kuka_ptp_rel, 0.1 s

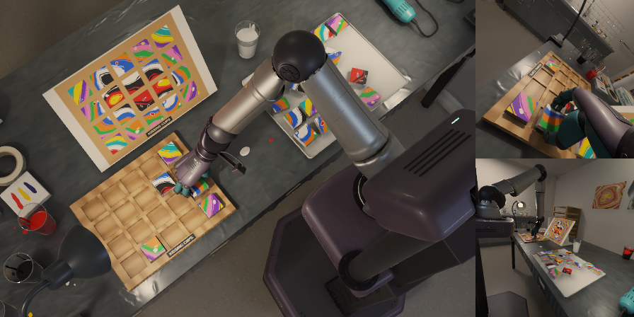R joints -22 53 18 106 -108 -21 44, 360 352 51, 0 0 -100, -14 99 0, 45, tips 15 16 124, 24 76 126, 6 77 125, -10 42 56, -22 42 51. Torso joints 709. Base. Camera -64 463 1448, 29 -17 -94, -51 -86 0

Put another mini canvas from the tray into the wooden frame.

PTP_REL {A1 -0.01, A2 0.09, A3 -0.01, A4 -0.06, A5 0.06, A6 0.01, A7 -0.08}
GRIP(30.3)
